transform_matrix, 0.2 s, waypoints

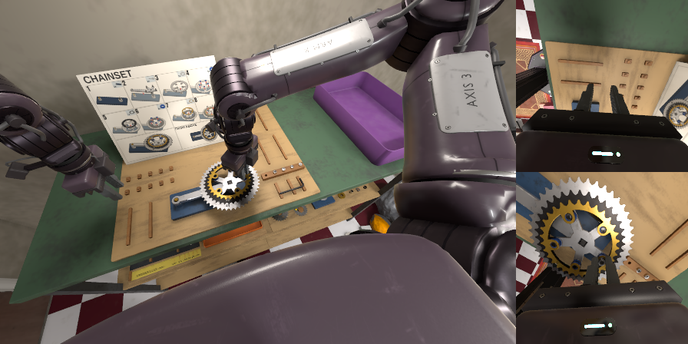R 419 -79 948, 0 0 -100, 68 -73 0, 12. L 464 268 970, 0 0 -100, 100 0 0, 30. Base. Camera 123 -23 1388, 53 -19 -83, -33 -94 0
right matrix: 0.735 0.678 -0.005 0.419 0.678 -0.735 -0.003 -0.079 -0.006 -0.001 -1.000 0.948; gripper: 0.012
left matrix: -0.001 1.000 -0.004 0.464 1.000 0.001 0.000 0.268 0.000 -0.004 -1.000 0.970; gripper: 0.030
base: 0.000 0.000 0.000

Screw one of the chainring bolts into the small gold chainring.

right matrix: 0.931 0.365 -0.007 0.419 0.365 -0.931 -0.002 -0.079 -0.007 -0.001 -1.000 0.947; gripper: 0.022
